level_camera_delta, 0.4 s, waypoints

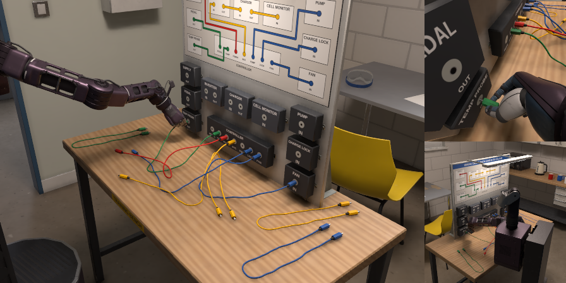R -121 692 1556, 26 74 62, 61 38 -70, 2, tips 14 29 104, 13 51 105, 6 38 53, -9 36 47, -18 35 43. Base. Camera 1568, 0 45 89, 100 0 0

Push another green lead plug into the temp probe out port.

R505498509500500500498t503520491i504479490m500500501r500500500l500500500 B500500500
